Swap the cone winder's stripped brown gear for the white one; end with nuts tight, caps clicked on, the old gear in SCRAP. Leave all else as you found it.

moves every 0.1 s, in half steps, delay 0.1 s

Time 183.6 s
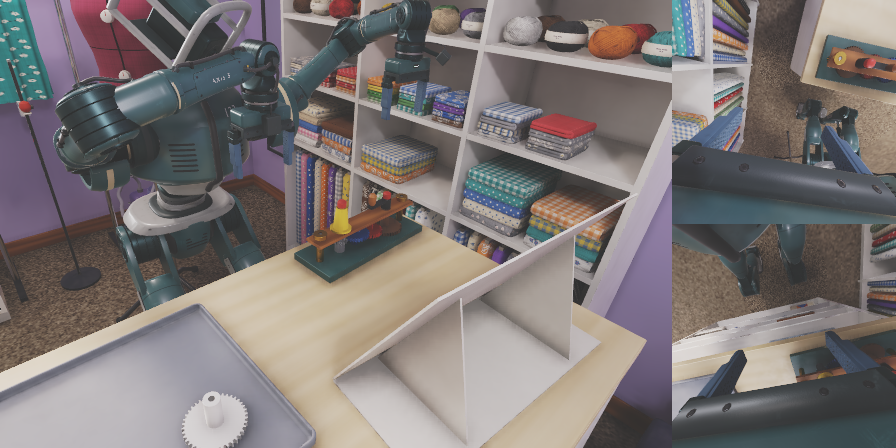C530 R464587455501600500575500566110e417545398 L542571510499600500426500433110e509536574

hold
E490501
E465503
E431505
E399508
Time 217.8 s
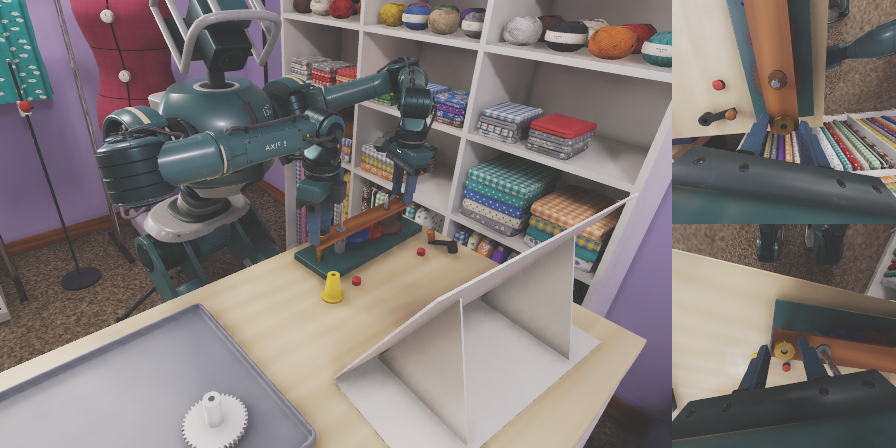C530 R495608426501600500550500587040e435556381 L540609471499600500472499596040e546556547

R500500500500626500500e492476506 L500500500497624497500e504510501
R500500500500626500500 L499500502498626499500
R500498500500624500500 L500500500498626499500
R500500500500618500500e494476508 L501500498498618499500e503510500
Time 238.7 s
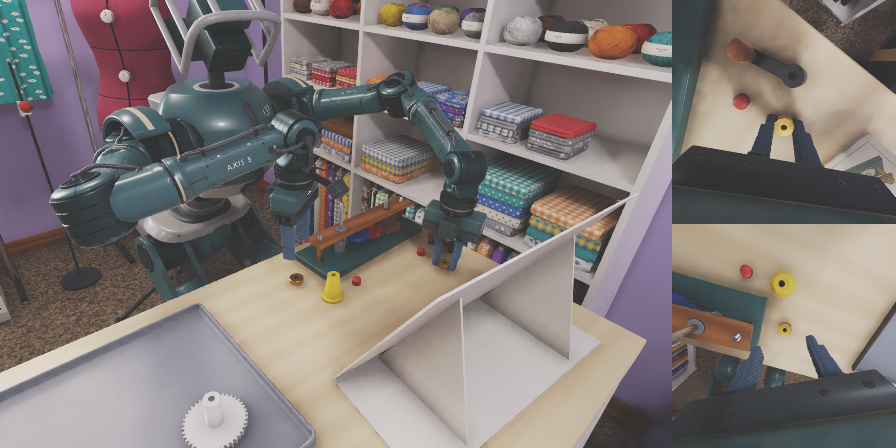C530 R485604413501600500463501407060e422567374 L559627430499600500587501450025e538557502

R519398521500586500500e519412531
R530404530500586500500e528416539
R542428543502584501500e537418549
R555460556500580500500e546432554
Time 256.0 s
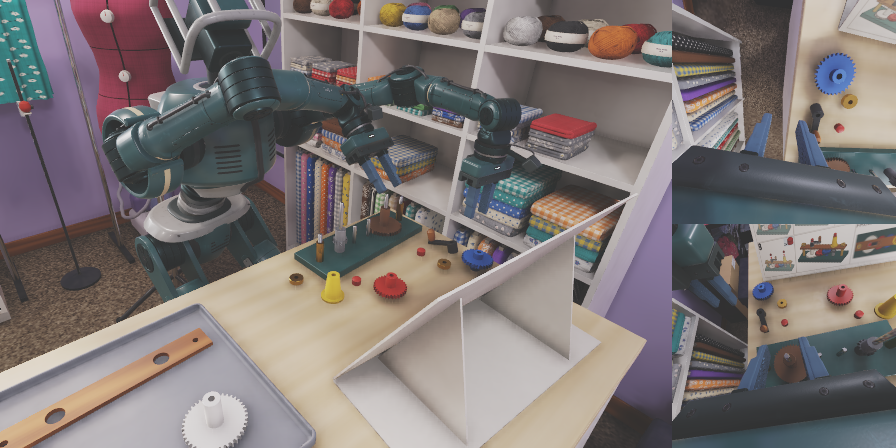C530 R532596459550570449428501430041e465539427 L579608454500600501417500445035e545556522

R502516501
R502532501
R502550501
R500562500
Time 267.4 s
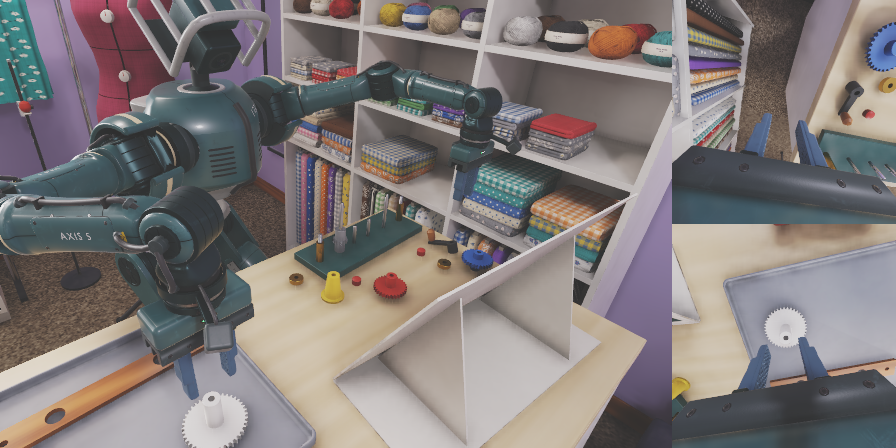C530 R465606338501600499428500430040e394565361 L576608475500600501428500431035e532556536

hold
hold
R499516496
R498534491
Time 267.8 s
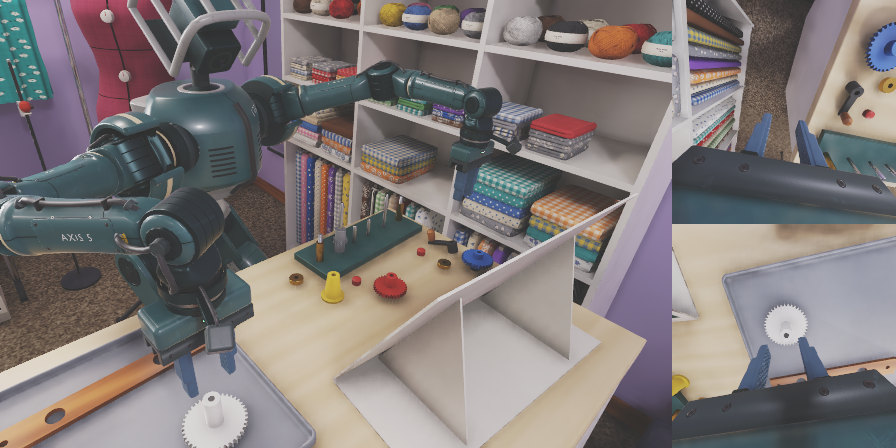C530 R464606338501600500429501430040e394565361 L576608475500600501428500431035e532556536

R498552491e494506500
R499558496
R500544500
R498526501
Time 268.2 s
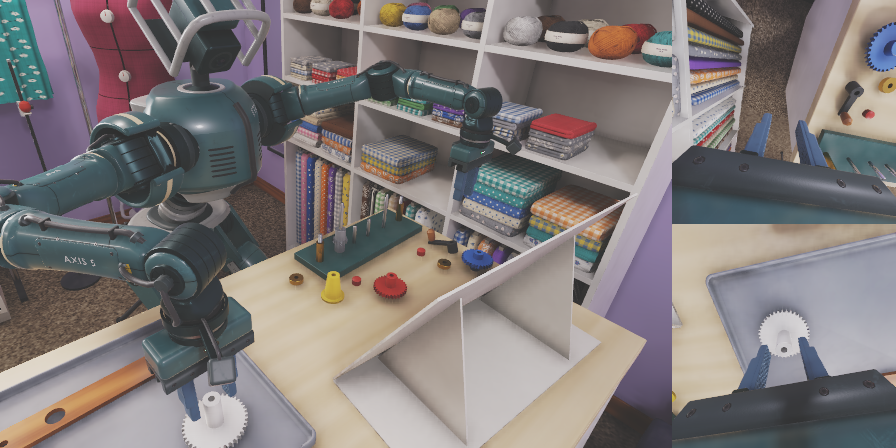C530 R464617337501600500429501430040e393567361 L576608475500600501428500431035e532556536

R500510500
hold
hold
R500500500500500500460
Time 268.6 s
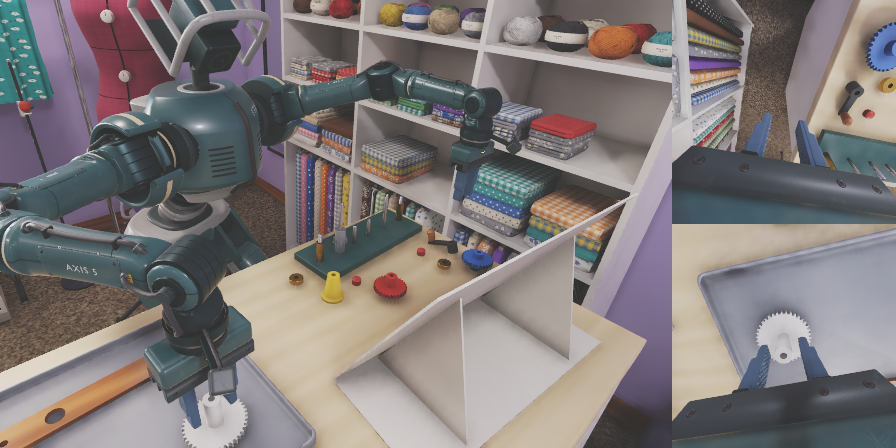C530 R464619337501600500429501430040e393568361 L576608475500600501428500431035e532556536

hold
hold
hold
hold
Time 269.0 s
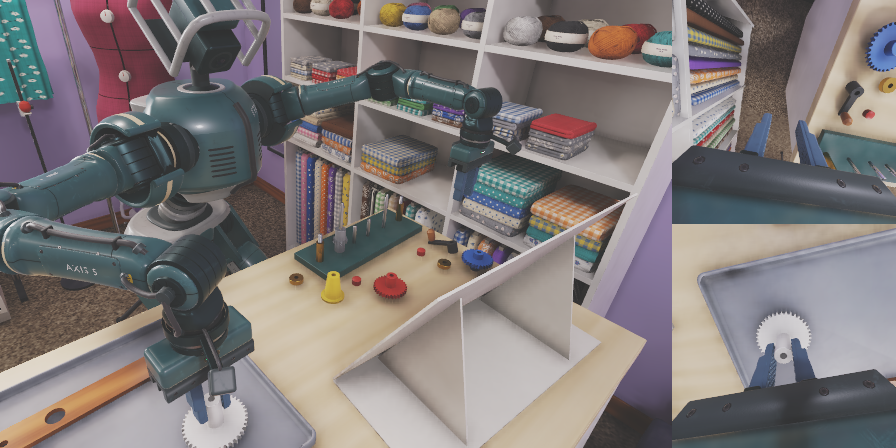C530 R464619337501600500428501430022e393568361 L576608475500600501428500431035e532556536

hold
R500498500
R501486502
R504470507
R512456532
R521452558
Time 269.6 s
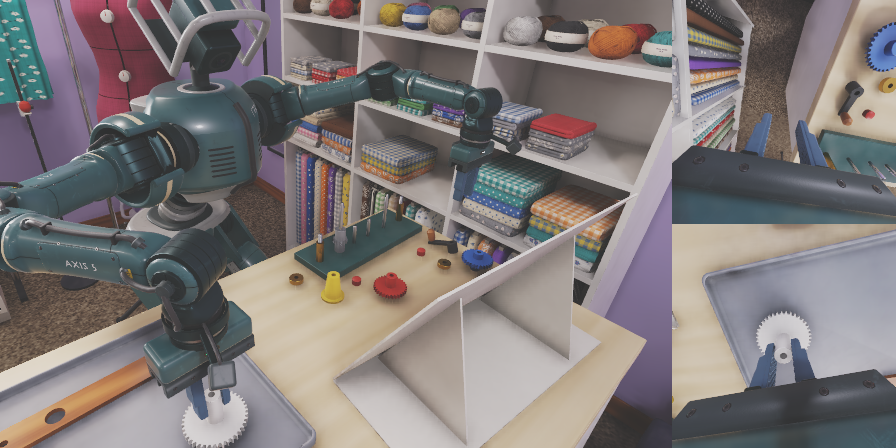C530 R464616338501600500428501430021e393567361 L576608475500600501428500431035e532556536

R529456580
R531464592
R533472598e528474502
R533476598
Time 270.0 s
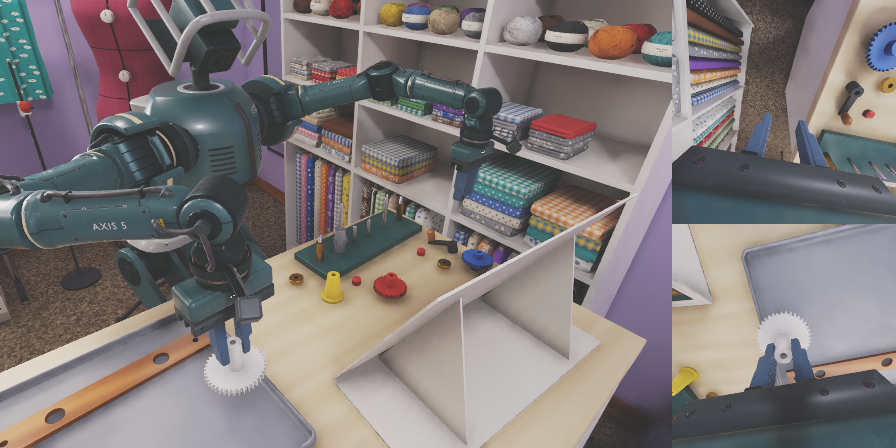C530 R470607353501600499429500430021e396564361 L576608475500600501428500431035e532556536

R535480596
R531486589
R524490569501500502500
R516494544
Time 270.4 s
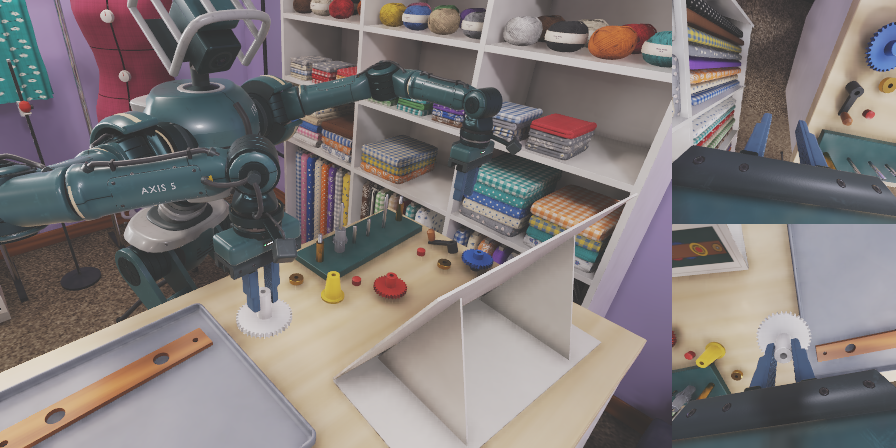C530 R477603373501600499429500430021e403559362 L577608475500600501428500431035e532556536

R508498522
hold
hold
hold
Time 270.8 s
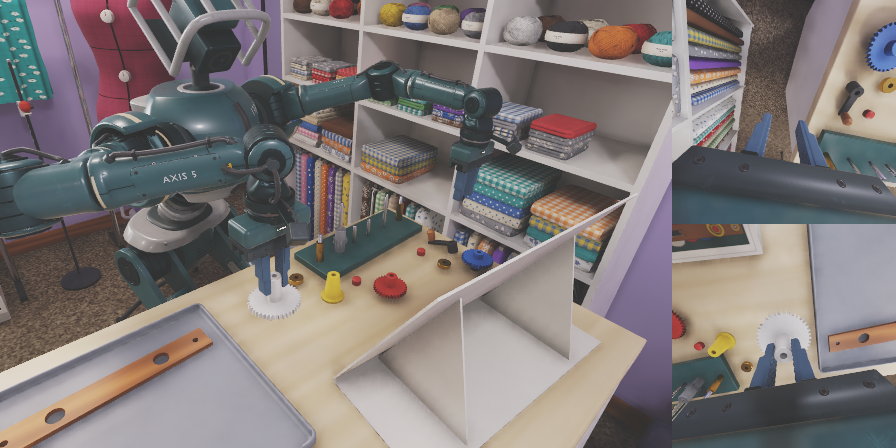C530 R479602379500600500429500430021e406558362 L576608475500600501428500431035e532556536

B501502495
B502508480
B505515462
R500498500 B507520450
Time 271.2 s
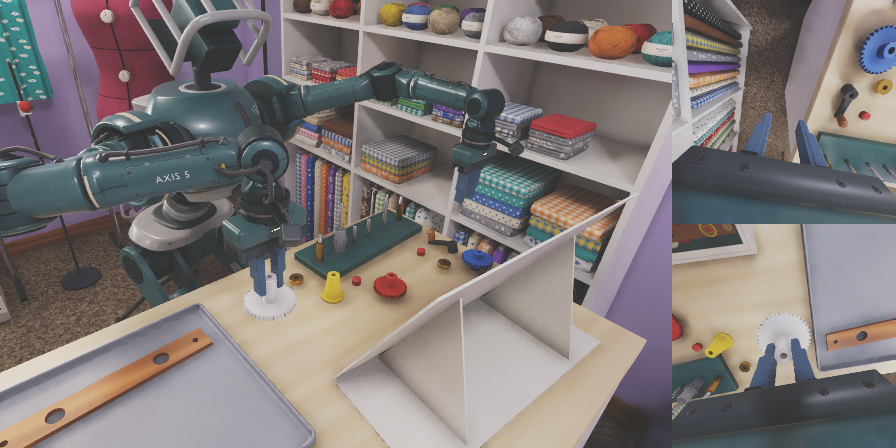C530 R476602378500600500426500433021e404558364 L577608471500600501425500434035e534556534

B507520448
B505517457
B503510475
hold
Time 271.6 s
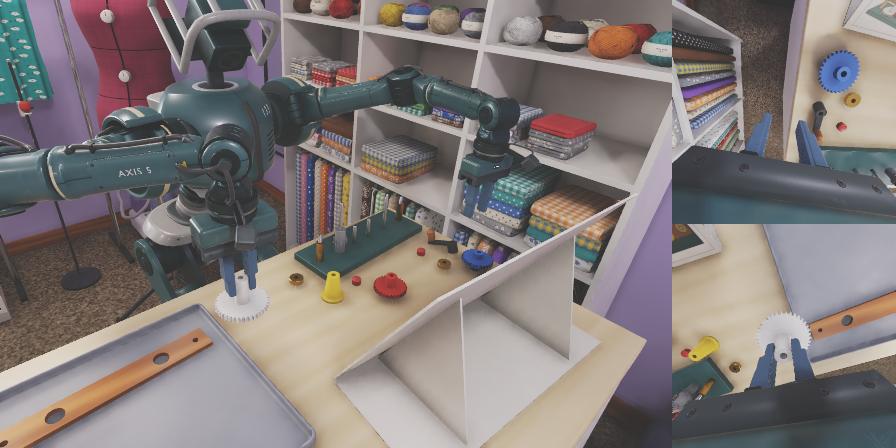C530 R466602377500600500418500443021e392558373 L579608455500600501417500445035e544556523

hold
hold
hold
hold
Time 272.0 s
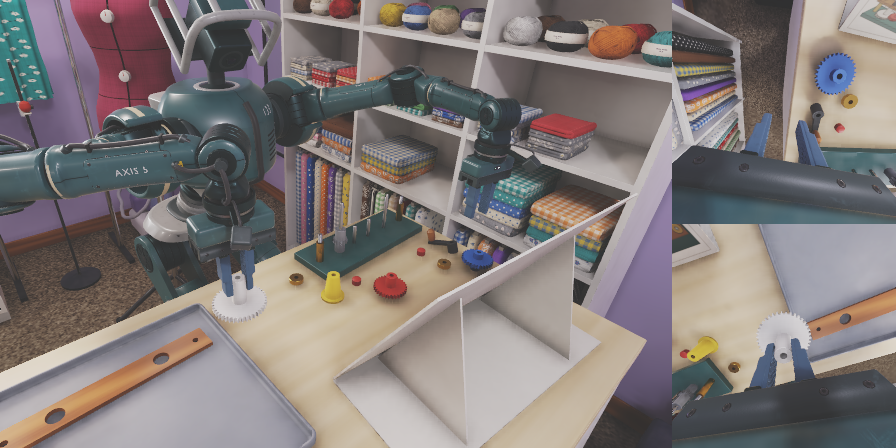C530 R465602377500600500417500444021e391558374 L579608454500600501417500445035e545556522

R503486505
R511470515500498500500
R529456537500496500500
R547452560500494500500
R561456577500494500500e569456513
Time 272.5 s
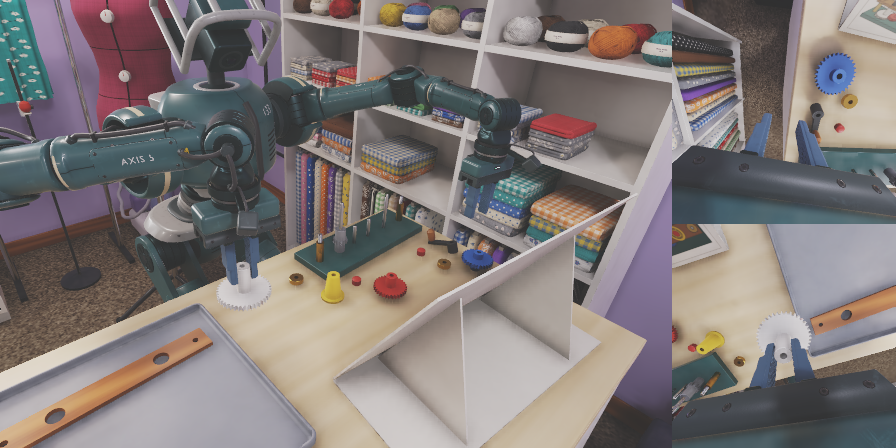C530 R468597380500600500418500443021e395555374 L579608454500600501417500445035e545556522

R566462583500494500500e576454518
R566472586500494500500e579460521
R568476587500494500500e580466525
R568482587501494498500e583470532
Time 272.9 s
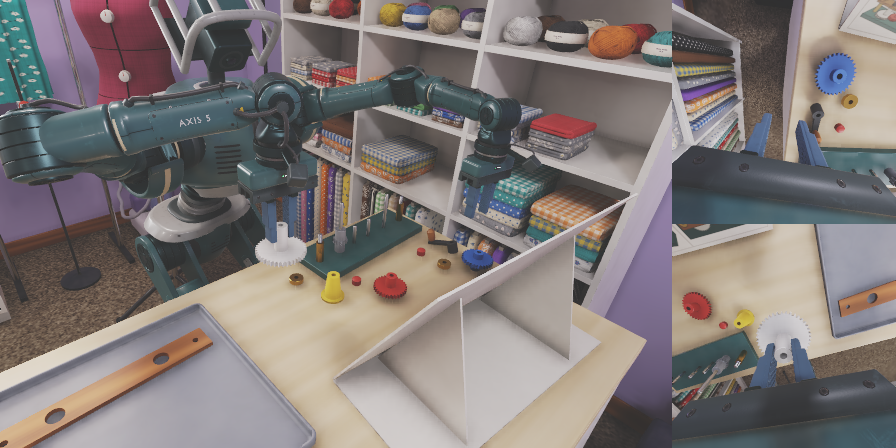C530 R481589397500600500421500439021e410547377 L579608454500600501417500445035e545556522

R569484589501494498500e583474538
R568486587500494500500e584476543
R568488590500494500500e584480549
R569492589500494497500e580484554
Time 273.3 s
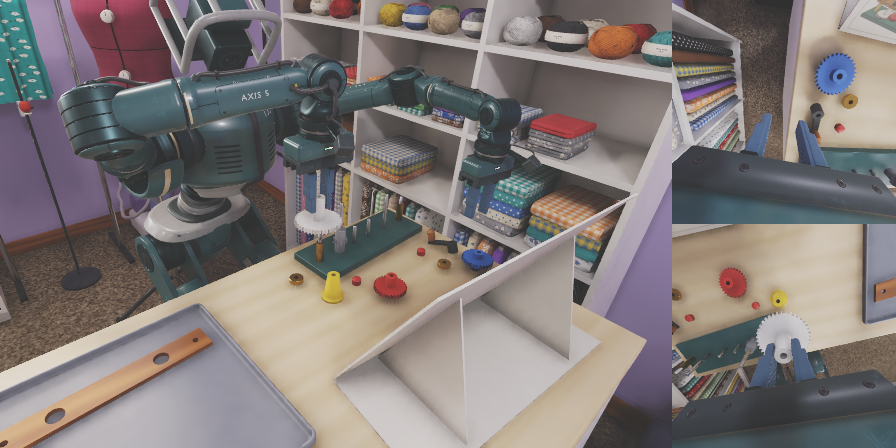C530 R496585416500600500424500436021e428541385 L579608454500600501417500445035e545556522

R569496589500494497500e581488559
R568498587501494498500e579492565
R569500589500494500500e576496571
R569502589500494500500e574502577
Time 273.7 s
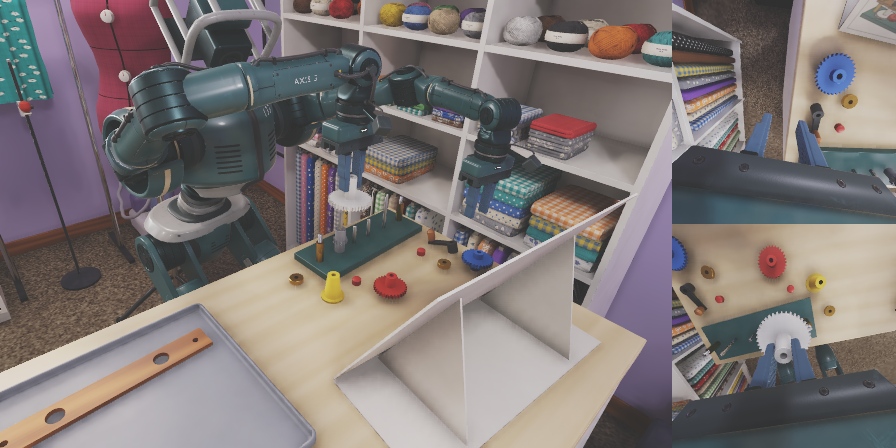C530 R510584434500600500426500432021e445538398 L579608454500600501417500445035e545556522

R568506587501492498500e570508579
R566514583500492497500e565516582
R563522578500494497500e557518581
R544528557
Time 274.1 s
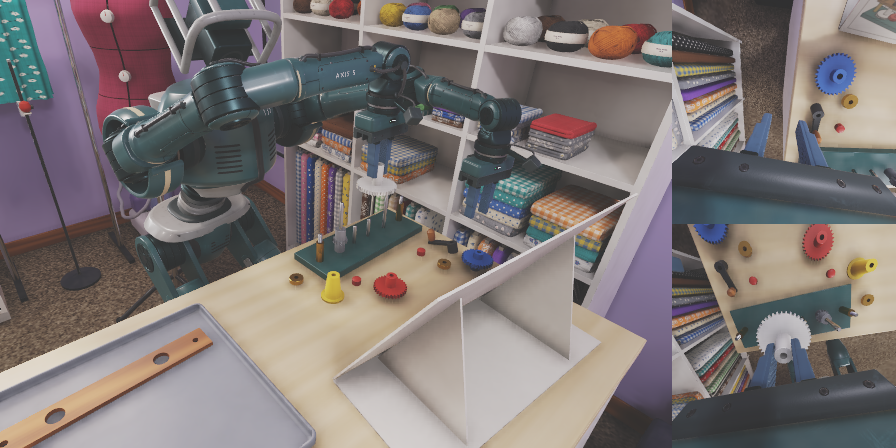C530 R524585453500600500430500429021e460539415 L579608454500600501417500445035e545556522

R524526530500498500500
R509516508
R503506503
hold
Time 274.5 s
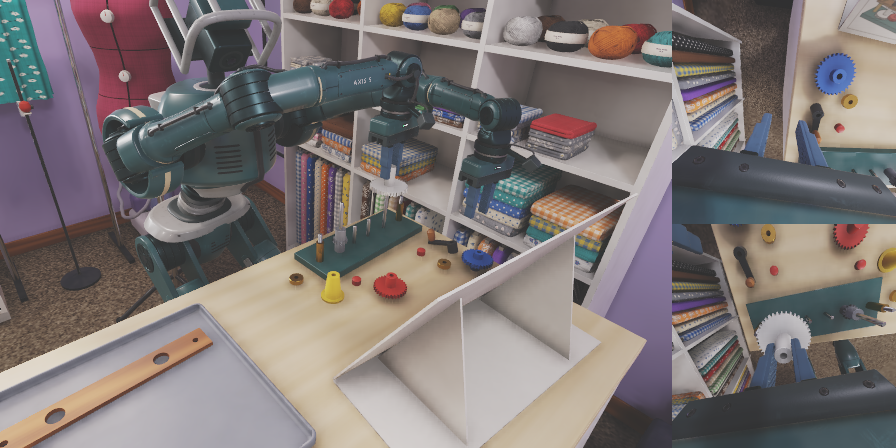C530 R531590461500600500431500427021e466543424 L579608454500600501417500445035e545556522

hold
hold
Le504512501
Le506520502
R500502500 L501500498
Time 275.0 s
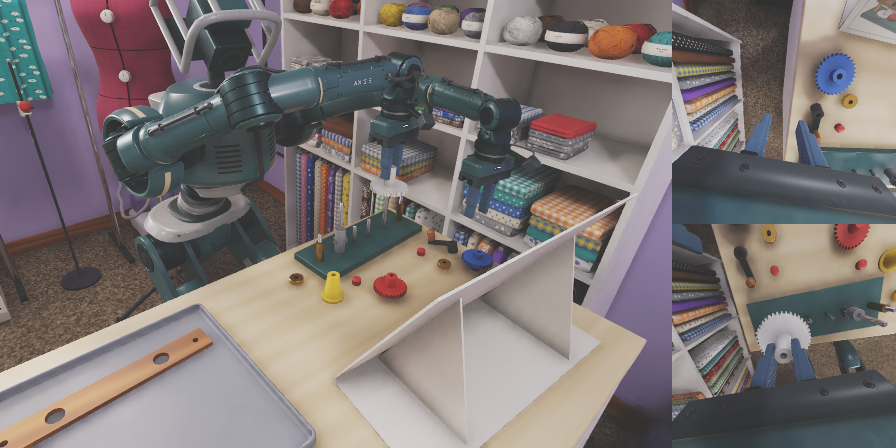C530 R531590461500600500431500427021e466543423 L579608454500600501417500445035e546557522

R497506500 L499502486
R497512500500500497500 L494502469
R497516500 L490506443
R500516500 L490508421
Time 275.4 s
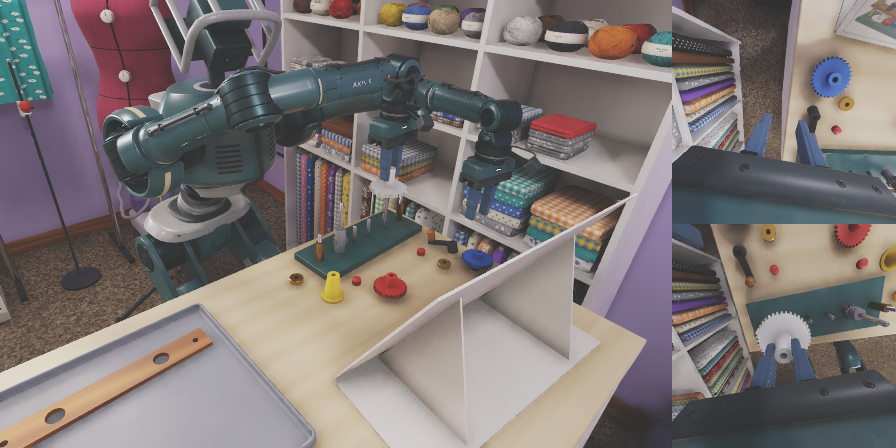C530 R531591461501600500431501427021e466543423 L578609451499600501417500445035e546559519

R500514500 L489510413
R500512500 L490512419498498499500
R500508500500500500500 L493514440
L497514463
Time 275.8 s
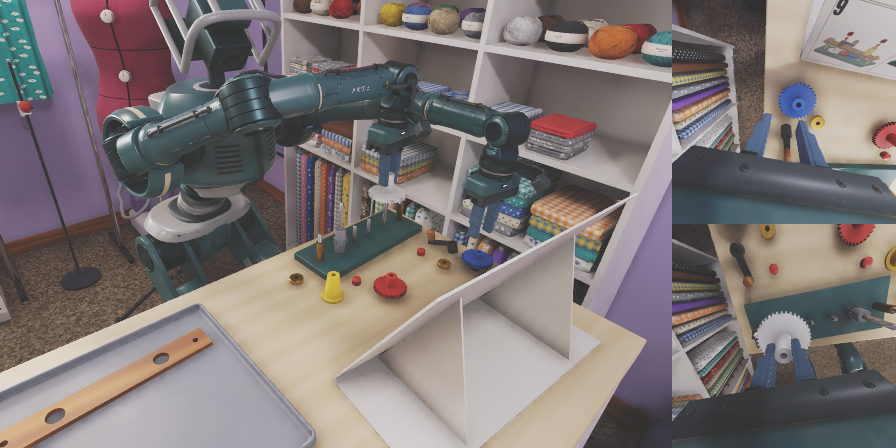C530 R530595461501600500431501427021e466544421 L576611435499600501417499444035e539563500

L500506484
L499502494
hold
hold
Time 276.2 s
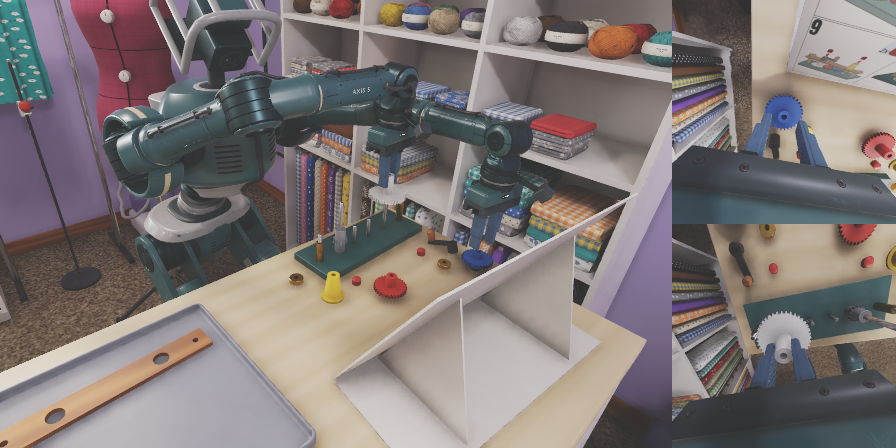C530 R530595461501600500431501427021e466545421 L575612430499600500417500444035e535565493

R500516500
R500532500
R500554500e505518491
R501568498e506522489
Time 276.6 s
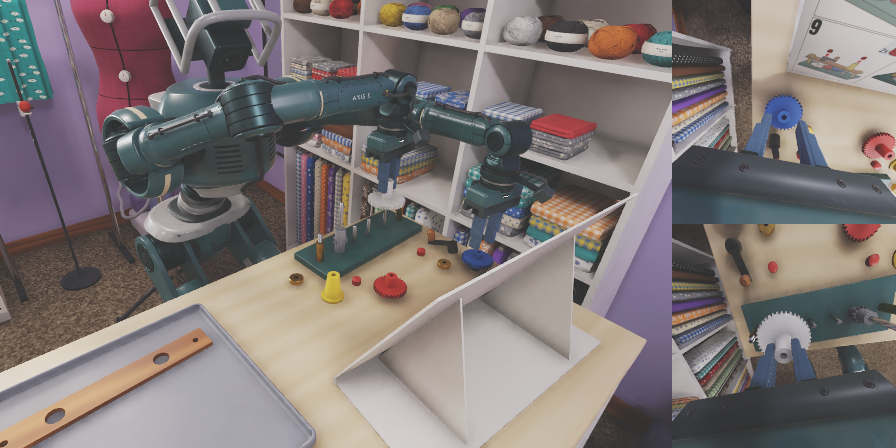C530 R530599461501600500431501427021e467546421 L575612430499600500417500444035e535565493

R500572500e509528489
R500562500e508526491
R500544500
R500528500500500500519
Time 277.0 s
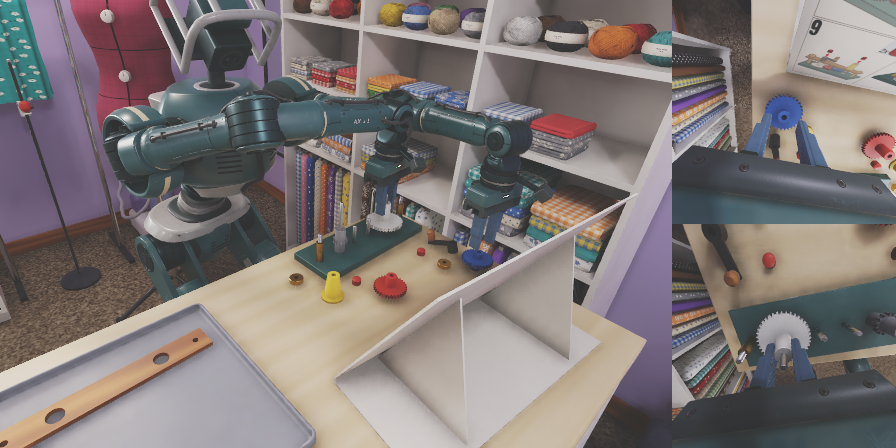C530 R530613461501600500431501427021e468551419 L575612430500600500417500444035e535565493

R500512500
hold
hold
R500496500
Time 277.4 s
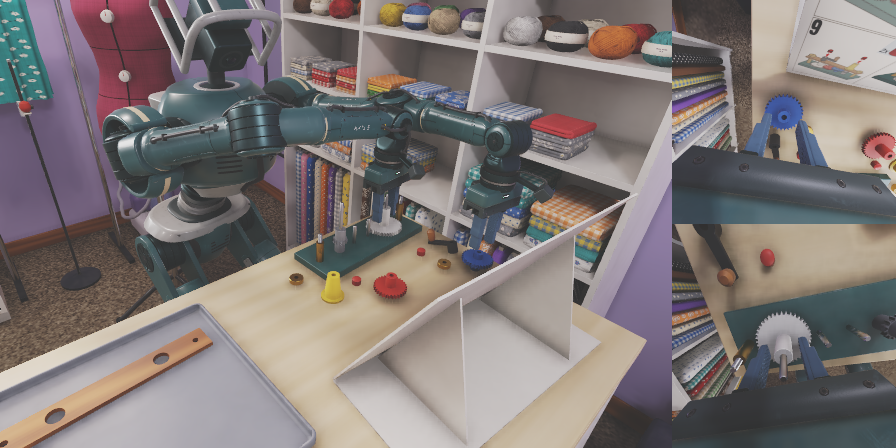C530 R530616461501600500431501427040e469553418 L575612430499600500417500444035e535565493

R500482500
R500466500
R501444498
R501430496500502500497e488468508
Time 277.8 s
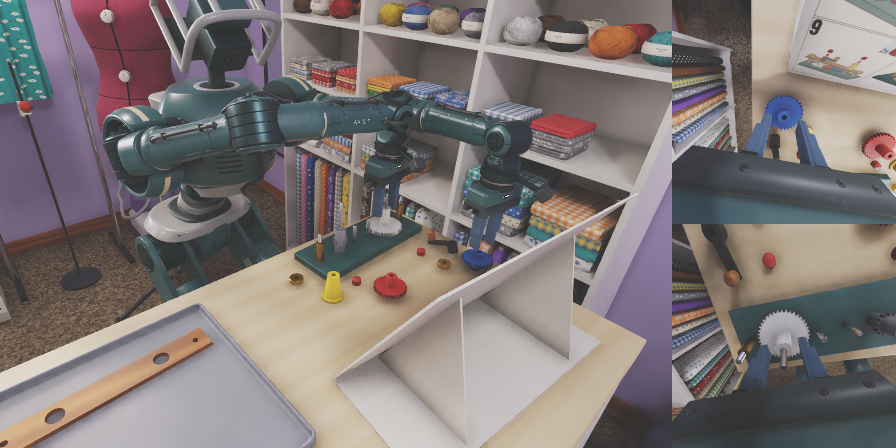C530 R530611461501600500431501427040e469552418 L575612430499600500417500444035e535565493

R499428479500506500497e484466500
R497438456500510500500e480472486
R499462423500514500500e475486464
R496490401500514500500e472500449
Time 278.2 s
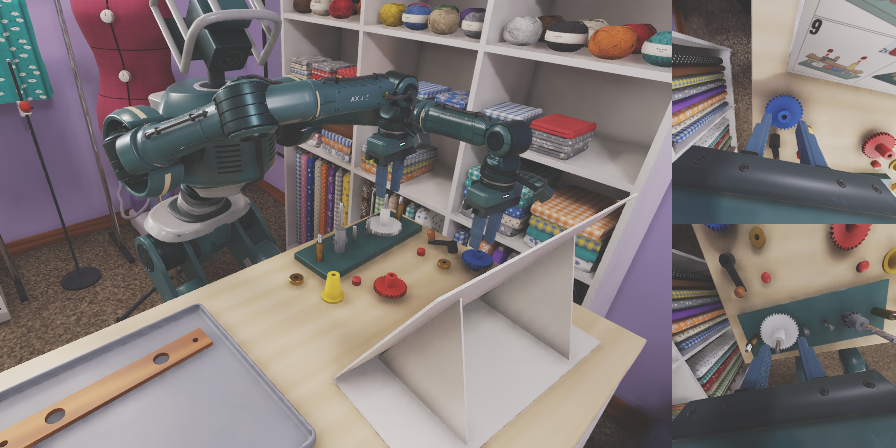C530 R530597455502600500428501431037e465545418 L575612430499600500417500444035e535565493

R497514388502516501500e472510443
R497526388500516500500
R498534392500516500500
R497540394500516500500
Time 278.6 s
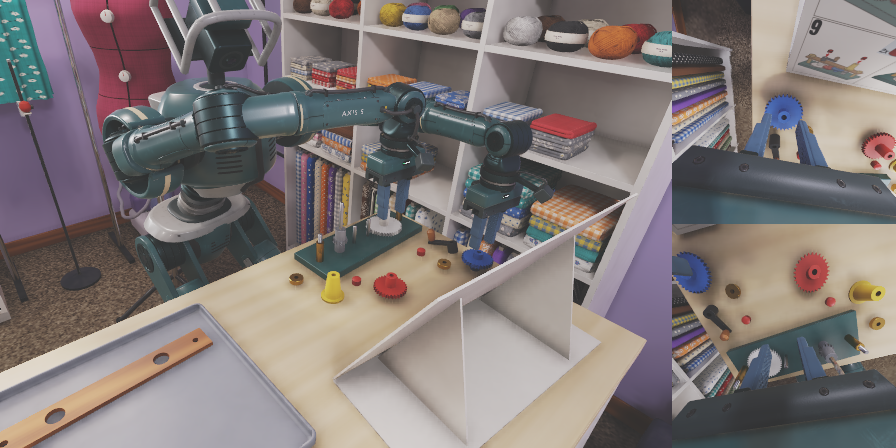C530 R530600432502600500420501440037e459547407 L575612430499600500417500444035e535565493

R497544397500516500500e479526459
R497546407500514500500e483522468
R499540432500512500500
R499530457498508499500
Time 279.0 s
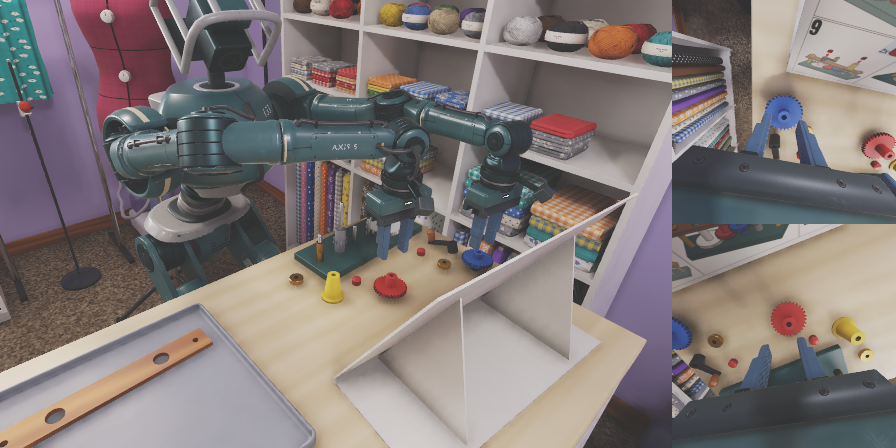C530 R529609412501600501414501449037e455552398 L575612430499600500417500444035e535565493

R500518482
R499506494
hold
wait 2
R499510502500500503500
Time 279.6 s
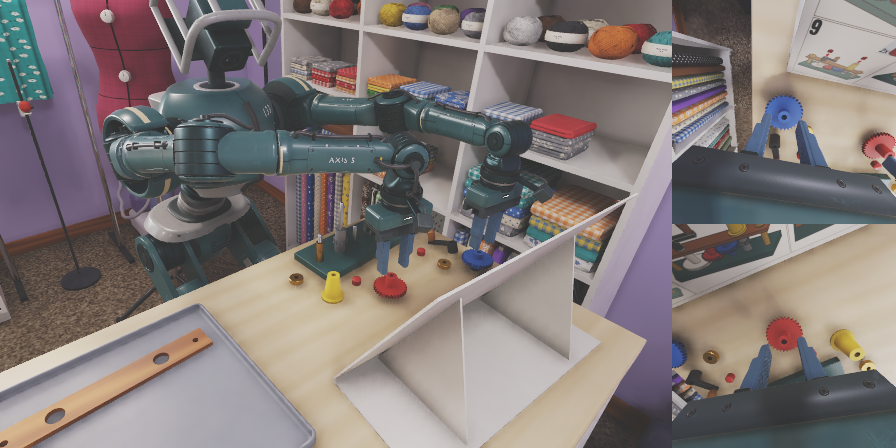C530 R529612408502600500413501451037e454555396 L575612430499600500417500444035e535565493

R499522502
R499534502
R500538500
R500530500
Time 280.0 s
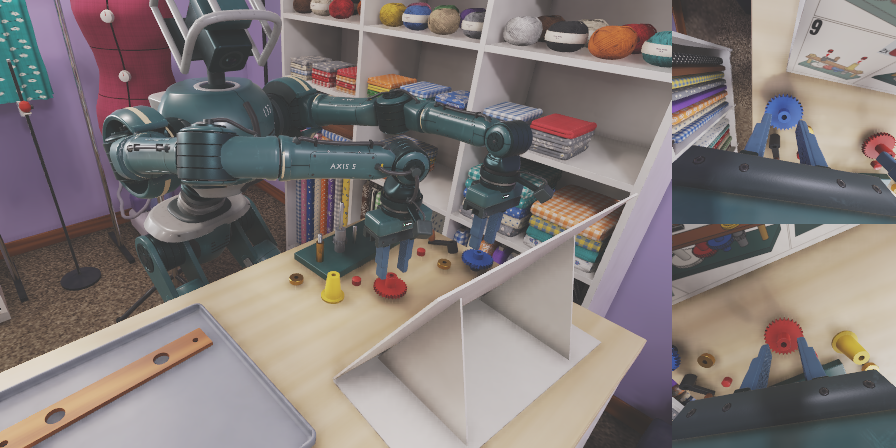C530 R529616408500600500413500451037e455557395 L575612430499600500417500444035e535565493

R500516500
hold
hold
R500500500500500500463
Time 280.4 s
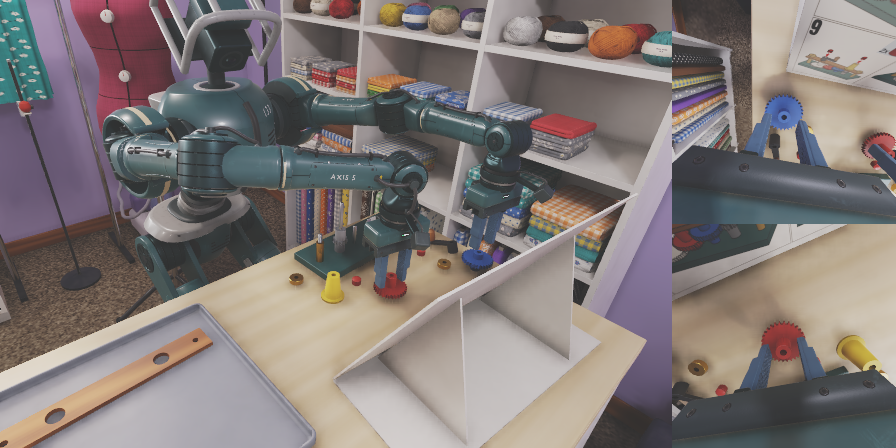C530 R529620408500600500413500451037e455559395 L575612430499600500417500444035e535565493

hold
hold
hold
hold
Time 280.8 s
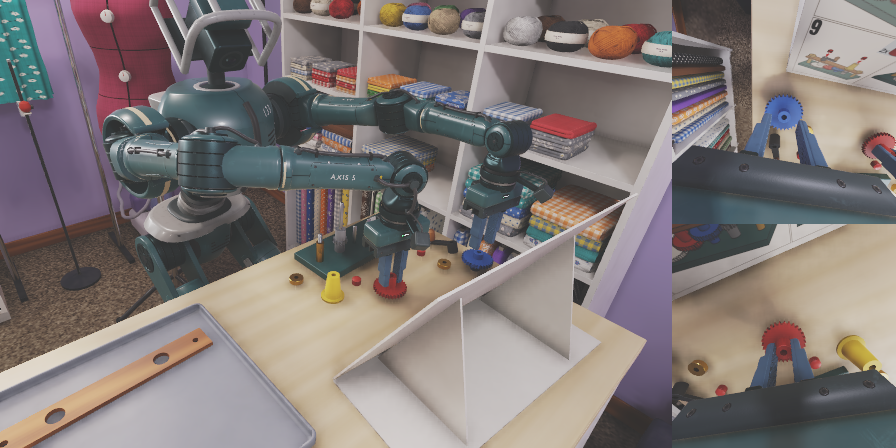C530 R529620408500600500413500451020e455559395 L575612430499600500417500444035e535565493

hold
R500498500
R500486500
R501470506500498500500
R495454527500494500500e498468512
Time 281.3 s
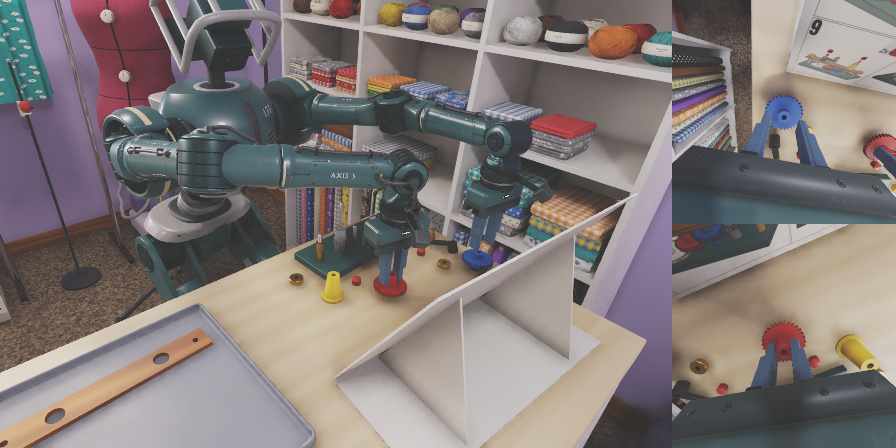C530 R529618408501600500413500451019e455559395 L575612430499600500417500444035e535565493

R491448555500488500500e500462516
R486450582500486500500
R484458598500484500500
R481468604499484502500
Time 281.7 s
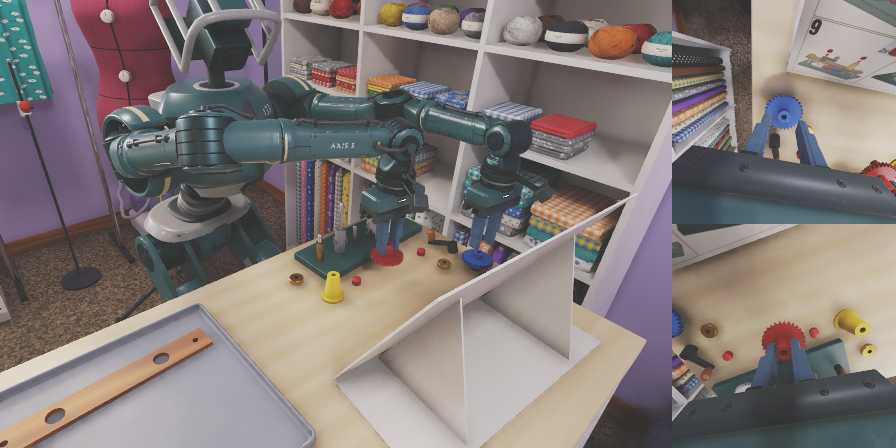C530 R527608421501600500417501444019e455552398 L575612430499600500417500444035e535565493

R480474606500484500500e513474531
R481478604502484501500e515474536
R482480597502484501500e516480537
R486486577500488500500e514486530
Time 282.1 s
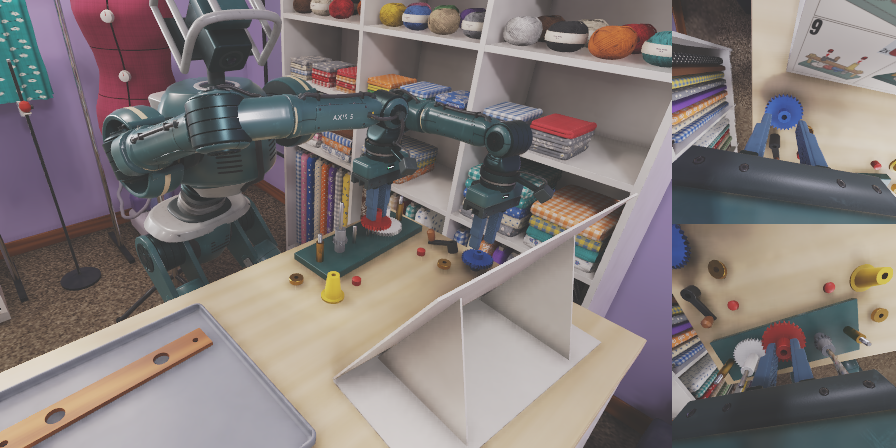C530 R523603443500600500424500434019e457546404 L575612430499600500417500444035e535565493

R490494549500492500500e509492520
R496496523
hold
R500500500
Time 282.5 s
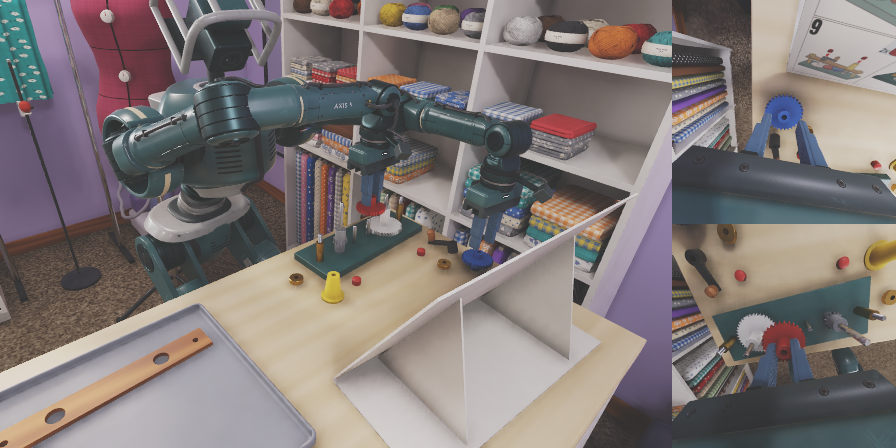C530 R521601452500600499428500431019e460544409 L575612430499600500417500444035e535565493

hold
hold
R498506499
R498514499
R498518499
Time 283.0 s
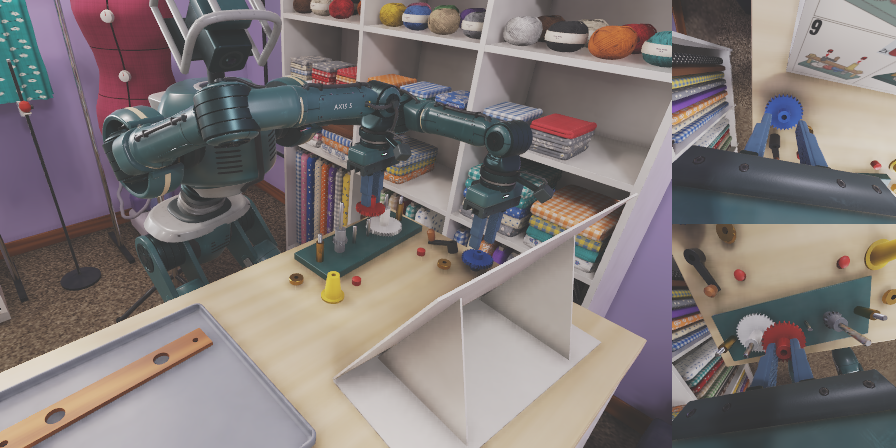C530 R521602452500600500428500431019e460545409 L575612430500600500417500444035e535565493

R500518500
R499516502
R499514502
R500508500501500498500
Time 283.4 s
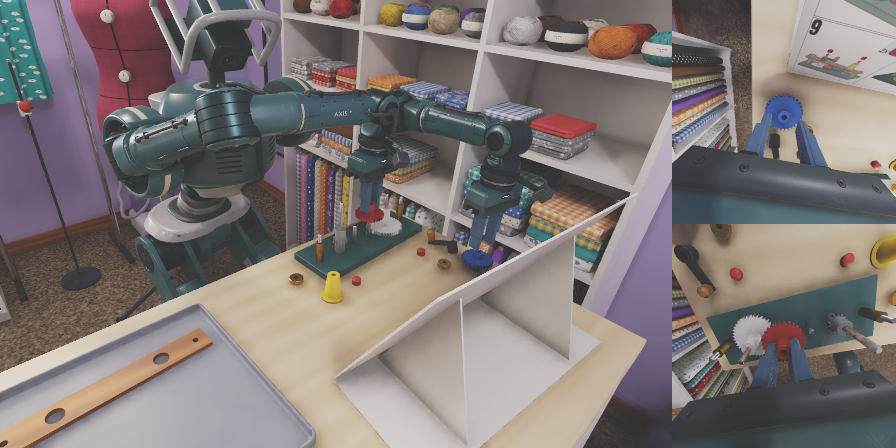C530 R521606452500600499428500431019e460546408 L575612430499600500417500444035e535565493

hold
hold
hold
R500512500 L500510500
R500524500 L500520500
